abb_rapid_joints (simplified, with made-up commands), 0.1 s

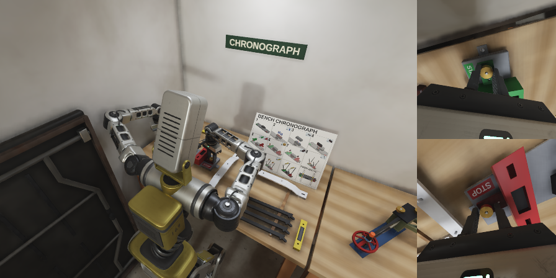R joints 90 -1 -87 76 -90 93 -86, 429 81 46, 0 0 -100, 28 96 0, 35. L joints -42 114 28 85 110 -76 69, 430 478 46, 0 0 -100, 89 -46 0, 25. Torso joints 303. Base. Camera -330 -404 886, 66 44 -61, 55 -84 -1
T_ROB_R: MoveAbsJ [90.3,-1.3,-87.0,76.2,-90.5,92.9,-86.4], v10, fine, tool0;
T_ROB_R: g_MoveTo 34.9;
T_ROB_L: MoveAbsJ [-42.0,113.8,27.7,85.0,109.5,-75.5,69.0], v10, fine, tool0;
T_ROB_L: g_MoveTo 25.2;
Set_torso [302.9];
Set_base [0.0,0.0,0.0];

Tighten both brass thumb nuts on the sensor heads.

T_ROB_R: MoveAbsJ [90.4,-1.3,-87.1,76.1,-90.3,92.8,-116.0], v10, fine, tool0;
T_ROB_L: MoveAbsJ [-43.6,113.3,29.8,84.6,108.7,-76.2,40.2], v100, fine, tool0;
T_ROB_L: g_MoveTo 19.4;
